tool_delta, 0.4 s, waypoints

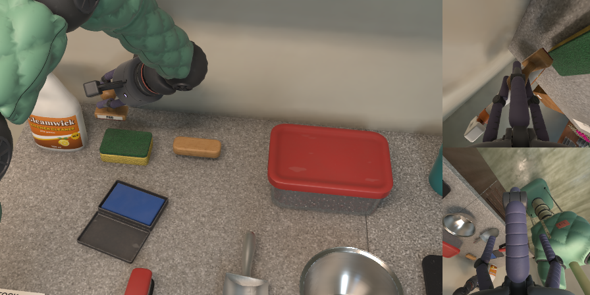R 168 596 90, 0 100 0, -11 0 -99, 102. L -205 744 807, -65 64 40, 55 77 -33, 28. Camera 859, 2 74 67, 100 -2 0

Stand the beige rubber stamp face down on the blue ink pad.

R500500500500500500500 L407575413500516514472
